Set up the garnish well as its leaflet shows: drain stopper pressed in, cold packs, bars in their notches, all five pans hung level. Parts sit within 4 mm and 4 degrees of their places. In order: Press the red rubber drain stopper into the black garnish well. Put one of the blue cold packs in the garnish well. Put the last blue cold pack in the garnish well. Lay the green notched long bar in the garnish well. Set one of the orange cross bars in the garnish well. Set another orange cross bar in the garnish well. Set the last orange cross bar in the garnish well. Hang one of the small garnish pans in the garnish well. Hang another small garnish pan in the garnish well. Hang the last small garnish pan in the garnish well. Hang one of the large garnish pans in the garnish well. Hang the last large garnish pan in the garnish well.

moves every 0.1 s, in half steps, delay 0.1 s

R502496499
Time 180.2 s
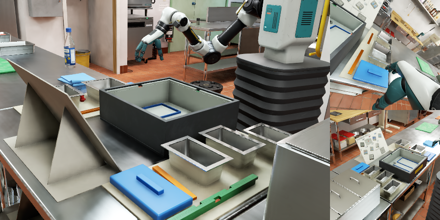C520 R488577641500600500409500457096t515488623i521606624m504606625r487607622l472604602e566574684

hold
Ri501500500r500489501l500498501
R502498496i502500500m501500500r500458494l502476507
Rm502500500r502436467l506446496
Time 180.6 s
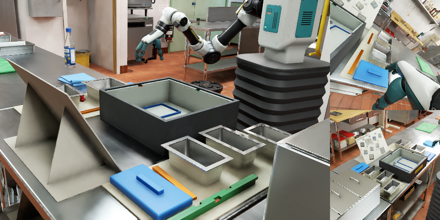C520 R488577641500600500409500457096t515488623i522605624m504606625r487600622l472603603e566574685

Rm502500500r503448447l507438468
Ri501500500r502475456l504461454
Rl502488462
hold
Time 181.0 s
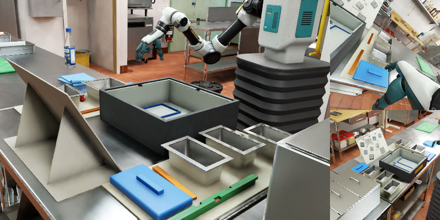C520 R488577641500600500409500457096t515488623i523605624m506606625r490539572l478538570e566574684

Rt500501500i500499500m500499500r500501495l501500494
R497498495t500512501i500485501m500488500
R489500491500498500500i500485501l500500499
R480502484500496500500t500515501i500487500m500488500
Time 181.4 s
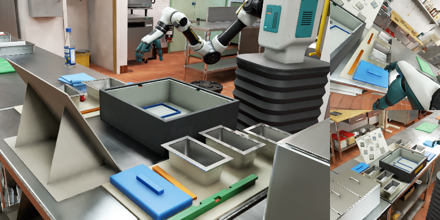C520 R487577640500600500410500457089t515494624i524596626m506600625r490540567l479539560e566574684

R474506479500496500500t500513500i500489500m500488500
R467508476501494502500t500514500i500488500m500488500
R463510474501494502500t500513500i500488500m500488500
R459508472500492500500t500512500i500488500m500488500
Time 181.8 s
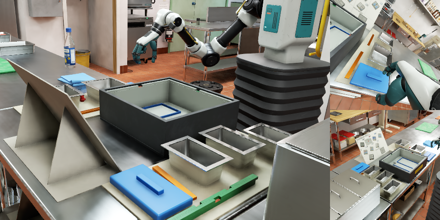C520 R481579637500600500411500454057t515511624i524581625m506585625r490540567l479539560e563576675

R458508470500492500500t500510500i500490500m500488500
R456510470501492502500t500508500i500495500m500490500
R457510468501492502500t500502500i500497500m500495500
R458510470501494502500t500503500m500497500
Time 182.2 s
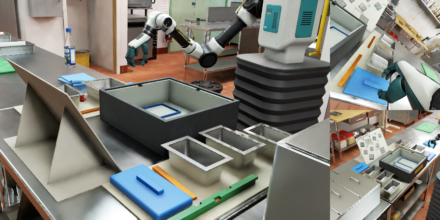C520 R472582631501600500414501449033t515522624i524571625m506571625r490540567l479539560e558575664

R458508470498494501500t500503499i500496499m500498499r500500499
R459510472498492501500t501511498i499493499m500494498r500500497l500500498
R457508471499492503500t500504499i500498499m500497499r500500499l500500499
R458510470501492502500t500498501i500503501m500501501l501500500
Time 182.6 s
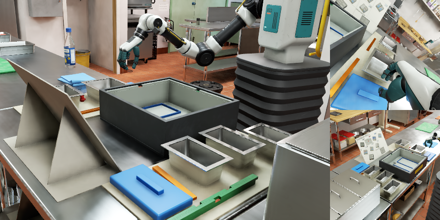C520 R463584625501600500417500445023t515529623i523565625m506567624r490540565l478539559e552571655

R458510470501492502500r500500501
R458510470501492502500r500500501l500500501
R458508470499494503500
R459506472498494501500
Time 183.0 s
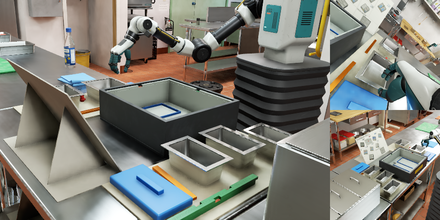C520 R454587619500600500420501440029t515525625i523569626m506569625r490540566l479539559e547566648

R464506476500494500500
R468506478501494502500
R475504481
R480502484499496503500
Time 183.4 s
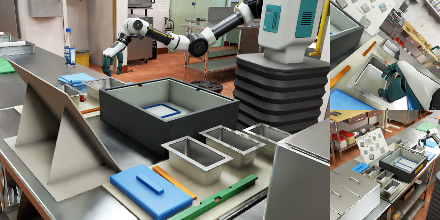C520 R446589615500600500422501437030t515525625i523570626m506569625r490540566l478539560e541558642

R487500487
R493498493
R499496496
hold
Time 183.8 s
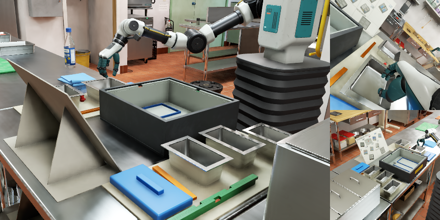C520 R443590613500600500423500436030t515525625i523570626m506569625r490540566l478539560e539553639

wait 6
R504494499
R506492498
hold
hold
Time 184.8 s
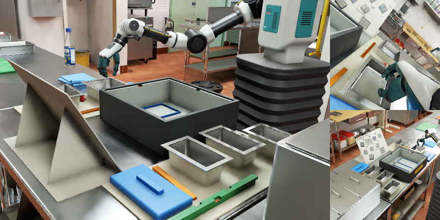C520 R444590613500600500423500436030t515525625i523570626m506569625r490540566l478539560e539554639

hold
R504516499
R504534499
R506546498501498497500
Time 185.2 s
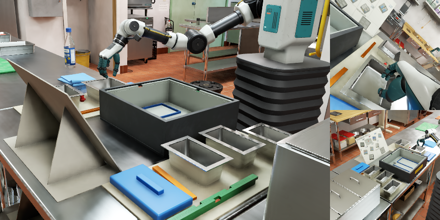C520 R444592613500600500423500436030t515525625i523570626m506569625r490540566l478539560e539554639

R504542499
R509530503500500500500
R516520509
R523504516
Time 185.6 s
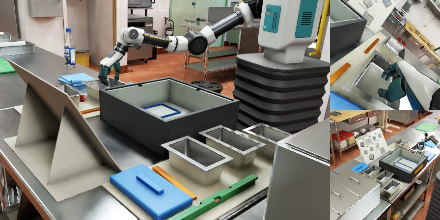C520 R445600613501600500424501436030t515525625i523570626m506569625r490540566l478539560e540555639

R525500519
R519496514
R511494505
R504474499
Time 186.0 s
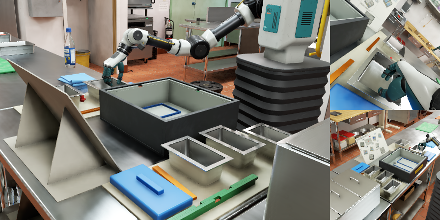C520 R448601616500600500423500436028t515526624i523570626m506569625r490540566l478539560e544561643

R501450497t500497500
R498438497t500498500
R499444496
R501464497
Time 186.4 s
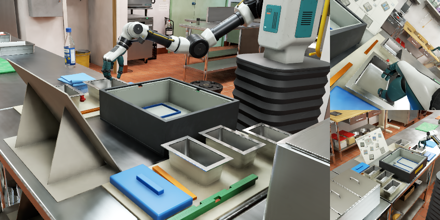C520 R448592616501600500423500436031t515524624i523570626m506569625r490540566l478539560e542559643

Rt500501500
hold
hold
hold
R503484498
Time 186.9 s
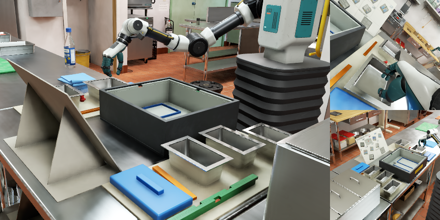C520 R447589615501600500423500436030t515525624i523570626m506569625r490540566l478539560e541558642

R503474498
R503476498
hold
hold
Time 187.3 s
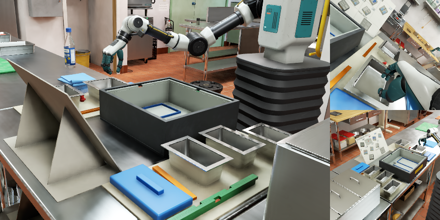C520 R448587615501600500423500436030t515525624i523570626m506569625r490540566l478539560e541557642

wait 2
B501498504
B505491515
B511482531
B516473545
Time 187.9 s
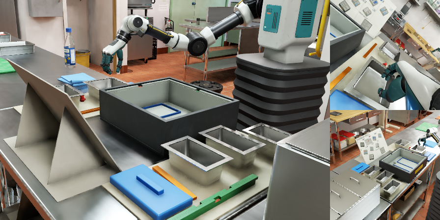C520 R447586612500600500425500434030t515525624i523570626m506569625r490540566l478539560e539557642

B521466557
B524462566
R497500499 B526461570
B525461569
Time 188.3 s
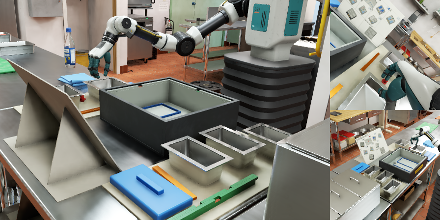C520 R435586592501600500436500423030t515525624i523570626m506569625r490540566l478539560e521557635

B523464564
B520468556
B516475544
B510483529
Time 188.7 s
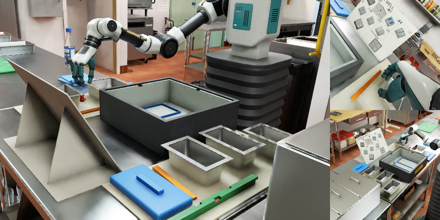C520 R426587563501600500453501412030t515525624i523570626m506569625r490540566l478539560e503557622

B505492513
hold
hold
hold
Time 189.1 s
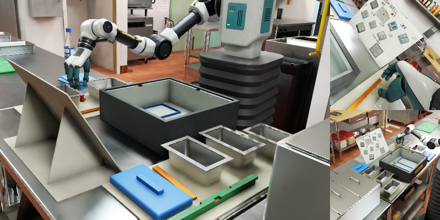C520 R425586555501600500457501410030t515525624i523570626m506569625r490540566l478539560e499558618

hold
hold
hold
hold
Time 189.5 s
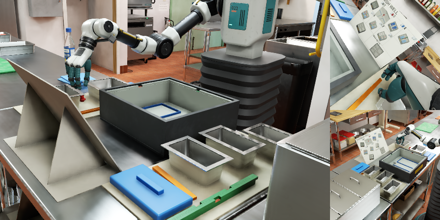C520 R425587555501600500457501410030t515525624i523570626m506569625r490540566l478539560e498557619

hold
hold
hold
R505498511500510500500
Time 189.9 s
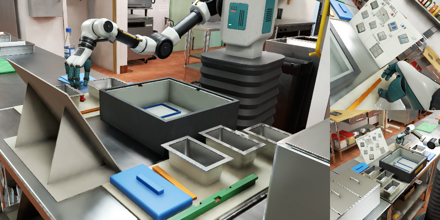C520 R425586555501600500457500410030t515525624i523570626m506569625r490540566l478539560e499557619

R508498523500520500500
R516502538500528500500
R517500544500534500500
R519502547500538500500
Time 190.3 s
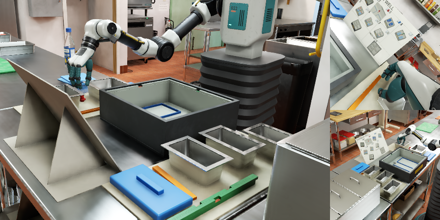C520 R426587559501600500447500415030t515525624i523570626m506569625r490540566l478539560e501562622

R518502545500540500500
R517504547500540500500
R517502547500540500500
R516502545501540502500
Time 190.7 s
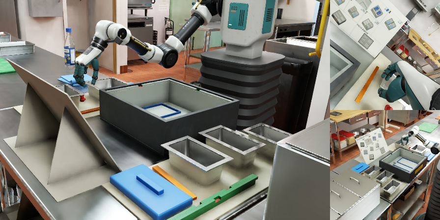C520 R429588568500600499426500432030t515525624i523570626m506569625r490540566l478539560e506570628

R512502543503540501500
R509504539502540499500
R506504537500540500500
R502502535500540500500
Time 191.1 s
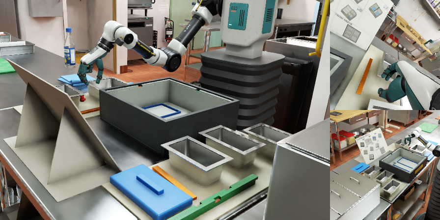C520 R431589577500600500411500455030t515525624i523570626m506569625r490540566l478539560e510575632

R498502533500540500500
R494502528502538499500
R492504524503538501500
R488502522501540502500
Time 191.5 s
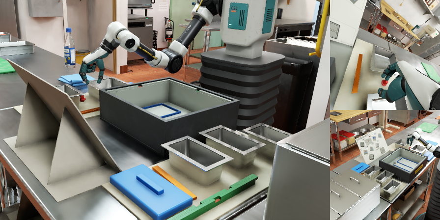C520 R430590584500600499402500481030t515525624i523570626m506569625r490540566l478539560e512577633

R486502522500540500500
R481502518500540500500
R478502514501540502500
R477502513501540502500
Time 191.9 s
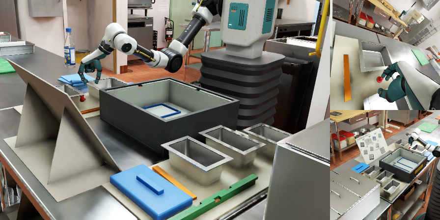C520 R427591588500600499400500509030t515525624i523570626m506569625r490540566l478539560e511575630

R476502511500538500500
R474500512500538500500
R476500511500538500500
R476504511501538502500
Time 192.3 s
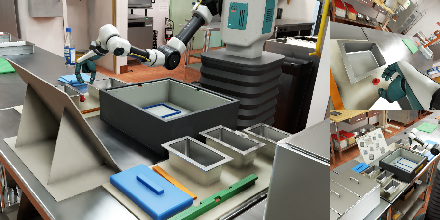C520 R421593590500600499406500535030t515525624i523570626m506569625r490540566l478539560e507571625

R481510511503532501500
R487522506500522500500
R495530503500512500500
R501524502
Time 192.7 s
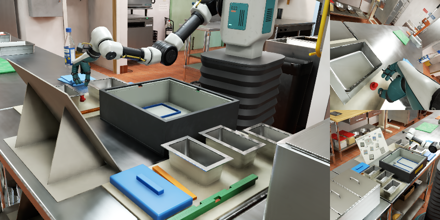C520 R417595592500600500416500555030t515525624i523570626m506569625r490540566l478539560e504565621

hold
hold
R503496501
hold
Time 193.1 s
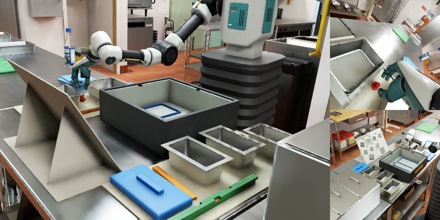C520 R416599592500600500418500557030t515525624i523570626m506569625r490540566l478539560e504565621

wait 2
R502510499
R502526499500502500500
R502534499
R502532499
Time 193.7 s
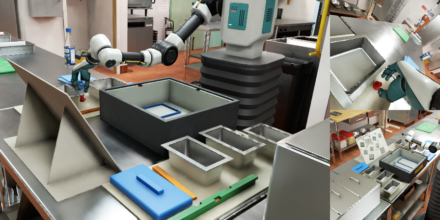C520 R416603592500600500418500557030t515525624i523570626m506569625r490540566l478539560e505565621

R502530499
R503526501
R503514501
hold
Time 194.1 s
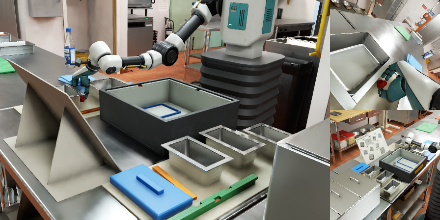C520 R416609592500600500418500557030t515525624i523570626m506569625r490540566l478539560e505566621

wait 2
Rt500505500i500494500m500495500
hold
Rt500505500i500494500m500495500
Rt500504500i500493500m500494500
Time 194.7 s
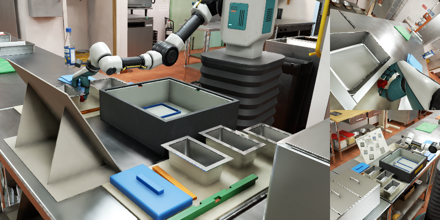C520 R416610592500600500418500557023t515528624i523565626m506566626r490540566l478539560e505566621

Rt500504500i500494500m500495500
Rt500504500i500493500m500494500
Rt500505500i500493500m500494500
Rt499500500i500493500m500494500
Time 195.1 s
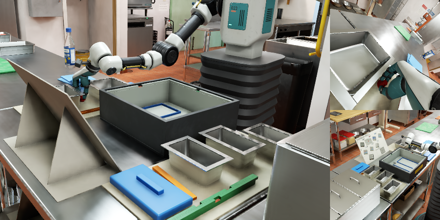C520 R416610592500600500418500557012t515532625i523558626m506560626r490540566l478539560e505566621

Rt500505498i500496498m500498498
Rt501514495i498494496m500495496r500500497l501501498
Rt503524491i498493495m500493495
Ri498492496m500491496r500500497l501501497
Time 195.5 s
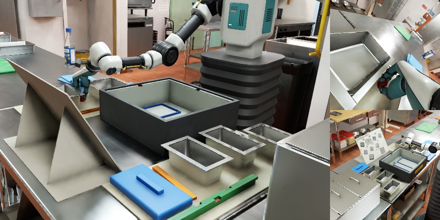C520 R416610592500600500418500557008t515533624i524555626m506557625r490540566l478539559e505566621

Rt501514496i499494498m500494497r500500497
Rt501512496i498493498m499493497r500500497l500500498
Rr500500497l500500498
Rr500500497l500500498
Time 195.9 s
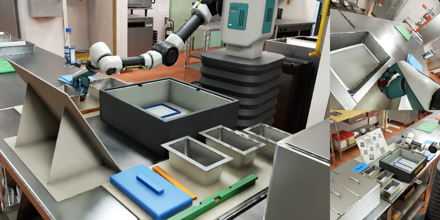C520 R416610592500600500418500557007t516535624i524556625m506558625r490540562l479540556e505566621

hold
R503492501r500501497l500501498
R503468501
R503436501
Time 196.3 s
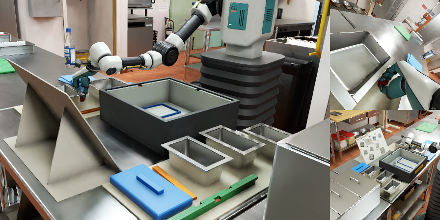C520 R416609592500600500418500557007t516535624i524556626m506558625r490540559l478540554e505566621

R503404501r500501498l500501498
R503386501
R503378501
R503382501500500500500t501515495i498491496m500492496r499502499
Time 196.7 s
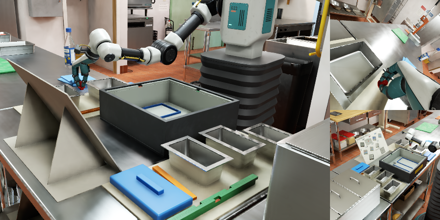C520 R416594592500600500418500557007t516535624i524556626m506558625r490541556l478542551e503564620

R503404501t501516495m500491496
R503432501
R503462501t501513496i499493498m500493497
hold
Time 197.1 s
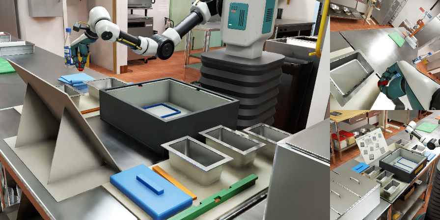C520 R416575592500600500418500557006t515535624i523555625m506558625r489543555l478542551e500558618

R503494501
Ri498493497
hold
hold
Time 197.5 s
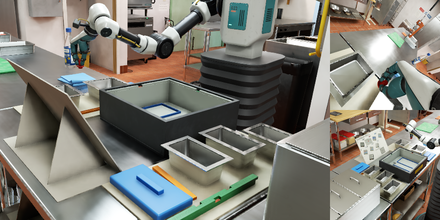C520 R416573592500600500418500557007t516535624i524555626m506558625r489543556l478542551e499557617

B500502500
B501508498
B502517496
B503526494
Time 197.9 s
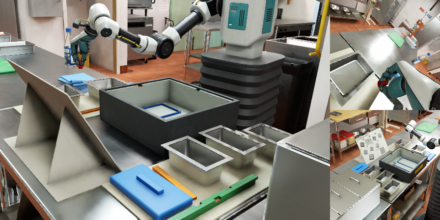C520 R416573592500600500418500557007t516535624i524556625m506558625r489543556l478542551e500557616

B504534492
B504543489
B505550488
B506554487
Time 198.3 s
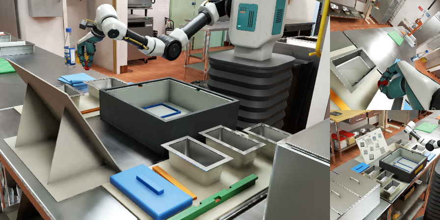C520 R426573585500600500420500559007t516535624i524556625m506558625r489543556l478542551e510557608

B507560485
B507564484
B508568483
B508568484
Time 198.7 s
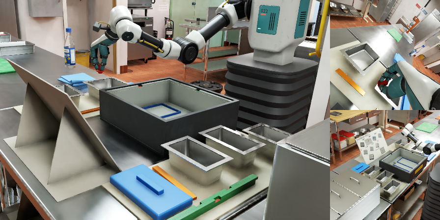C520 R441573574500600500422500563007t516535624i524556625m506558625r489543556l478542551e527557593

B508569484
B508569483
B508567483
R504496499 B507563485
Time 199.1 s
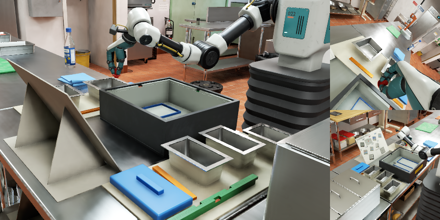C520 R460573559500600500426500567007t516535624i524556625m506558625r489543556l478542551e545557574

B506560486
B506554487
B505547488
B504540490
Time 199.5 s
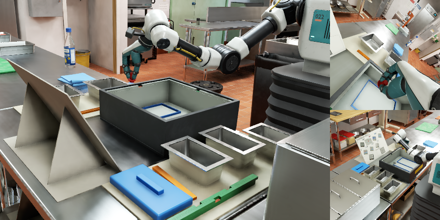C520 R475573545500600500429500570007t516535624i524556625m506558625r489543556l478542551e561557557

B503532492
B503525494
B502516497
hold
